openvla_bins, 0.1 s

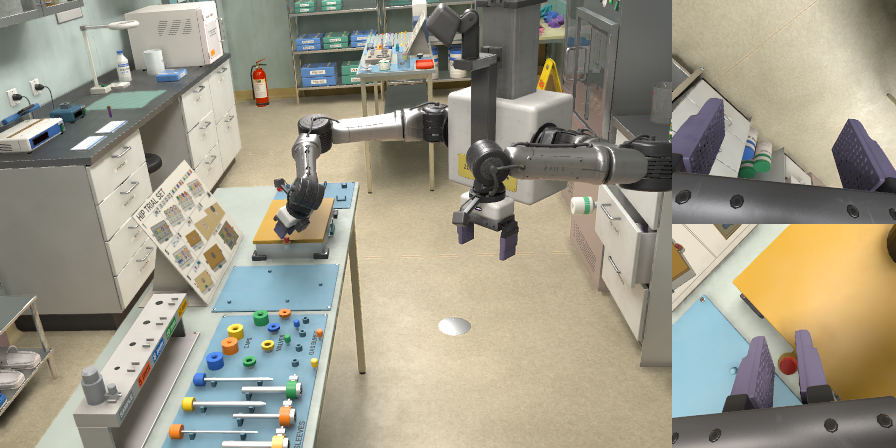R -149 16 1843, -42 56 72, 65 -36 67, 22. L 302 40 1299, 8 91 42, -62 -28 73, 94. Base. Camera 864, -8 -91 -42

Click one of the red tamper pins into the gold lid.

128 130 129 128 128 128 60 128 128 128 128 128 128 255 128 128 128
